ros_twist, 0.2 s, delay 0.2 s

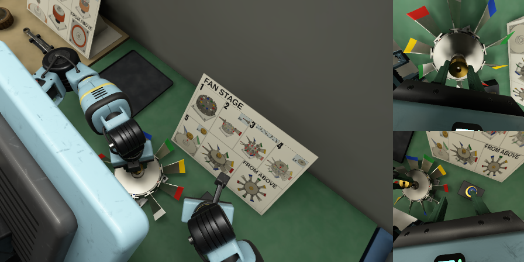R 432 -108 1091, 32 32 -89, 71 -70 0, 56. L 355 113 992, 0 0 -100, 91 -42 0, 41. Base. Camera 262 -185 1828, 34 30 -89, 78 -62 9

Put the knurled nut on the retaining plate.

right_twist: {linear: {x: 0.000, y: 0.000, z: 0.000}, angular: {x: 0.00, y: 0.00, z: 0.00}}
right_gripper: {position: 0.056}
left_twist: {linear: {x: 0.000, y: 0.000, z: 0.000}, angular: {x: 0.00, y: 0.00, z: 0.00}}
left_gripper: {position: 0.031}
cmd_vel: {linear: {x: 0.000, y: 0.000}, angular: {z: 0.00}}
